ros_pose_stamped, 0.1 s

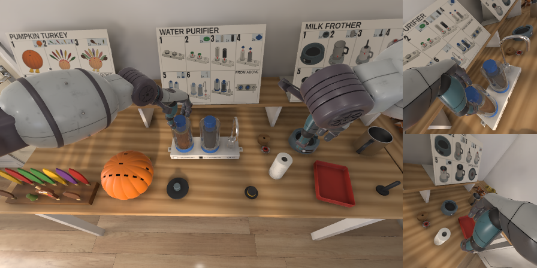R 476 -283 308, 0 0 -100, 18 -98 0, 72, tips 21 12 153, 30 104 155, 6 105 155. L 766 60 225, 1 0 -100, -63 78 0, 56, tips 22 -20 153, 30 -96 155, 6 -97 155. Camera 272 104 741, 60 -15 -79, -30 -95 -4
right_pose: {position: {x: 0.4759, y: -0.2827, z: 0.3084}, orientation: {x: -0.996, y: -0.089, z: -0.001, w: 0.001}}
right_gripper: {position: 0.0719}
right_thumb: {thumb_x: 0.0215, thumb_y: 0.0123, thumb_z: 0.1533}
right_index: {index_x: 0.0298, index_y: 0.1044, index_z: 0.1550}
right_middle: {middle_x: 0.0058, middle_y: 0.1048, middle_z: 0.1545}
left_pose: {position: {x: 0.7658, y: 0.0596, z: 0.2255}, orientation: {x: -0.334, y: 0.942, z: 0.000, w: 0.007}}
left_gripper: {position: 0.0563}
left_thumb: {thumb_x: 0.0218, thumb_y: -0.0197, thumb_z: 0.1534}
left_index: {index_x: 0.0298, index_y: -0.0962, index_z: 0.1550}
left_middle: {middle_x: 0.0055, middle_y: -0.0966, middle_z: 0.1546}

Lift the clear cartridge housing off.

right_pose: {position: {x: 0.4765, y: -0.2826, z: 0.3087}, orientation: {x: -0.996, y: -0.089, z: -0.001, w: 0.000}}
right_gripper: {position: 0.0725}
right_thumb: {thumb_x: 0.0216, thumb_y: 0.0119, thumb_z: 0.1533}
right_index: {index_x: 0.0298, index_y: 0.1046, index_z: 0.1550}
right_middle: {middle_x: 0.0058, middle_y: 0.1051, middle_z: 0.1545}
left_pose: {position: {x: 0.7670, y: 0.0613, z: 0.2255}, orientation: {x: -0.226, y: 0.974, z: -0.003, w: 0.003}}
left_thumb: {thumb_x: 0.0217, thumb_y: -0.0200, thumb_z: 0.1534}
left_index: {index_x: 0.0298, index_y: -0.0961, index_z: 0.1550}
left_middle: {middle_x: 0.0063, middle_y: -0.0970, middle_z: 0.1545}
